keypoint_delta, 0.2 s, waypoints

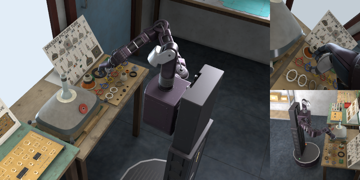R -132 1206 1350, -1 100 0, -85 -1 52, 29, tips 13 18 104, 20 61 106, 5 60 105, -8 34 56, -18 33 50. Base. Camera 2067, 2 70 72, 100 -3 0

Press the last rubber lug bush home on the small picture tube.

R549535515508499506493499495t500500501i500500500r500500499l500500500 B500500500
